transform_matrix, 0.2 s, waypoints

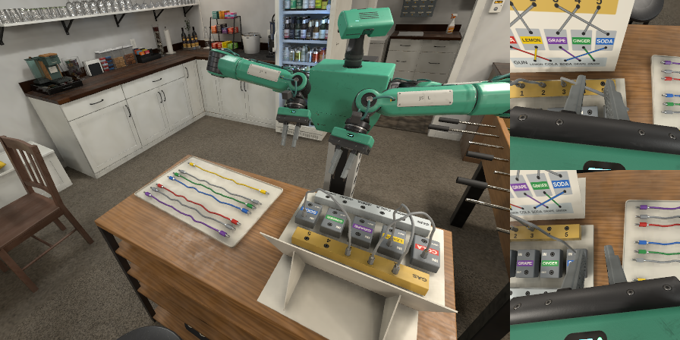R 538 -75 326, 61 9 -79, 16 -99 1, 27. L 635 126 329, 61 -10 -79, -17 -99 0, 27. Base. Camera 1271 249 775, -69 -44 -57, -51 86 -5
right matrix: 0.779 0.161 0.606 0.538 0.130 -0.987 0.094 -0.075 0.614 0.006 -0.790 0.326; gripper: 0.027
left matrix: 0.775 -0.169 0.610 0.635 -0.133 -0.986 -0.104 0.126 0.618 -0.001 -0.786 0.329; gripper: 0.027
base: 0.000 0.000 0.000

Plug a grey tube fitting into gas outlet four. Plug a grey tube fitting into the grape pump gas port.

right matrix: 0.779 0.159 0.606 0.537 0.130 -0.987 0.093 -0.074 0.613 0.006 -0.790 0.326
left matrix: 0.775 -0.168 0.610 0.635 -0.133 -0.986 -0.102 0.127 0.618 -0.002 -0.786 0.329
base: 0.003 -0.050 -0.006
